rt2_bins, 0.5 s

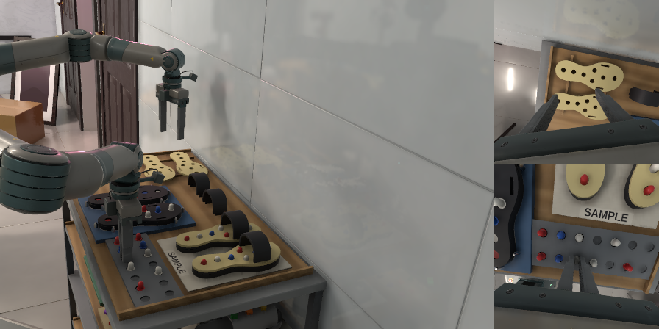R 433 -390 31, 0 0 -100, -1 -100 0, 12. L 746 179 135, 0 0 -100, 32 -95 0, 90. Base. Camera 173 -1457 726, 44 81 -38, 89 -45 7

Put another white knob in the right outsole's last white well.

0 131 143 151 128 128 128 255 128 128 128 128 128 128 76 128 128 128
